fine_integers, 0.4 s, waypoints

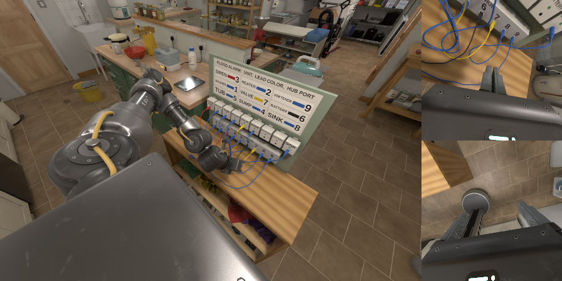R 391 -383 442, 0 0 -100, 0 -100 0, 110. L 464 275 158, 68 -10 -72, 21 -92 32, 4. Base. Head 48 47. Camera 103 59 745, 46 51 -73, 74 -67 0
39106,-38346,44217,-31410,15,-3,11000,46400,27460,15837,26775,4645,10381,354,0,0,0,8377,8208

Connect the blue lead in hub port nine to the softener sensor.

39165,-38291,44210,-31415,15,-4,11000,43048,38048,11983,27526,11332,12285,677,-2,1,-6,8349,8205
